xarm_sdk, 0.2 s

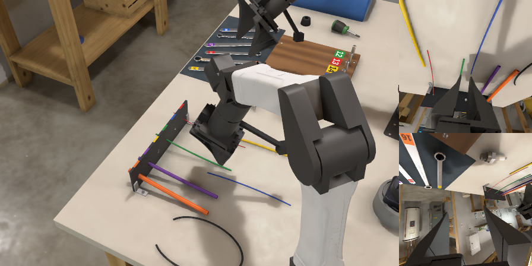R 480 -182 129, 49 63 -60, -81 59 -3, 75. L 361 116 48, 35 5 -93, -15 99 0, 18. Camera 56 643 780, 39 -56 -73, -83 -56 -2
right.set_servo_cartesian([480.3, -181.8, 129.2, -177.1, 52.9, -124.0])
right.set_gripper_position(850)
left.set_servo_cartesian([361.2, 115.6, 48.0, -179.9, 20.9, -171.6])
left.set_gripper_position(210)

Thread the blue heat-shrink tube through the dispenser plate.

right.set_servo_cartesian([480.2, -181.7, 129.1, -177.2, 52.8, -124.0])
left.set_servo_cartesian([345.8, 125.0, 38.9, -179.9, 20.7, -170.8])
